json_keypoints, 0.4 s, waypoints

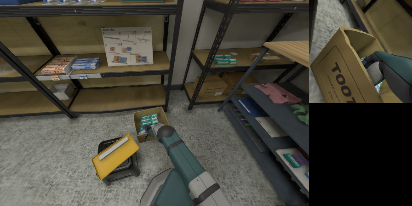R 365 573 121, 17 3 -99, 31 95 8, 41, tips 15 19 124, 21 74 125, 4 75 125. Base. Head 35 49. Camera 4 219 1128, 54 38 -75, 58 -81 0
{"arm": {"points": [344.4, 569.5, 239.4, 355.0, 544.0, 118.7, 374.1, 601.6, 123.6], "thumb": [15.4, 18.5, 124.2], "index": [20.7, 74.3, 125.1], "middle": [4.0, 74.5, 125.1]}, "base": [0.0, 0.0, 0.000], "head": [0.618, 0.849]}

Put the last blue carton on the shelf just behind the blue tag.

{"arm": {"points": [345.9, 574.9, 385.6, 358.8, 557.0, 265.4, 373.4, 600.4, 269.3], "thumb": [16.3, 31.5, 122.1], "index": [20.3, 65.9, 123.4], "middle": [4.2, 70.4, 124.1]}, "head": [0.617, 0.849]}
